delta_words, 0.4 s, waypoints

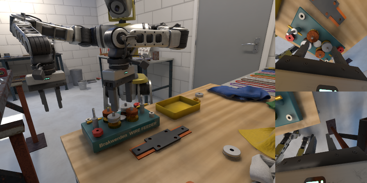R -313 215 508, 0 100 0, -84 0 -55, 33. L -62 205 485, 0 100 -1, -50 0 -87, 74. Base. Camera 327, -1 32 95, 100 5 0

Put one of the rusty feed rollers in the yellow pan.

R right 0 L left 55 down 10 away 21 cw 26 B500500500
